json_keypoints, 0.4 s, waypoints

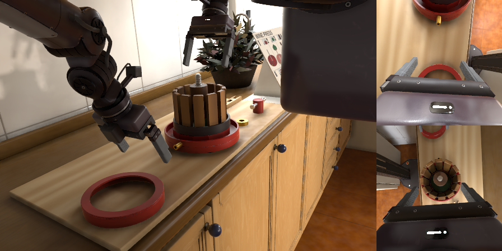R 448 -248 230, 0 45 -89, 100 0 0, 110. L 440 35 90, 0 -45 -89, -100 0 0, 110. Base. Camera 12 466 360, 54 -76 -35, -83 -56 -7
{"right": {"points": [447.4, -302.4, 336.9, 382.6, -248.2, 229.7, 512.6, -248.1, 230.0]}, "left": {"points": [439.7, 89.5, 196.6, 375.0, 34.8, 89.7, 504.9, 35.4, 89.6]}, "base": [0.0, 0.0, 0.000]}

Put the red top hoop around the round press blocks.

{"right": {"points": [439.7, -178.7, 336.5, 374.6, -124.5, 229.5, 504.6, -124.2, 229.6]}, "left": {"points": [432.7, 202.0, 176.4, 368.4, 146.2, 69.7, 498.3, 147.1, 70.1]}, "base": [0.0, -0.8, -0.001]}
